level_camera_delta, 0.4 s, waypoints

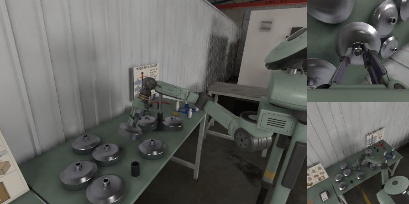R -105 445 888, -35 91 -20, -80 -40 -44, 28. Base. Camera 568, 1 33 94, 100 -2 0

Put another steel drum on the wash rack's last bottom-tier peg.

R501386615500508502487 B500500500
